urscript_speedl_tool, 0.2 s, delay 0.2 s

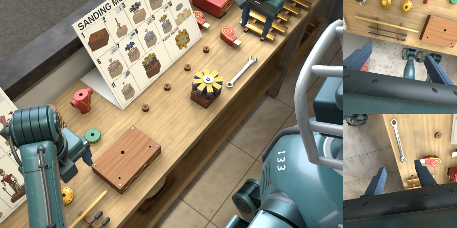R 258 753 816, 1 100 0, -77 0 64, 60. L -203 698 302, 0 100 0, 63 0 77, 110. Base. Camera 952, 1 83 56, 100 -2 0

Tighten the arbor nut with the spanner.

halt
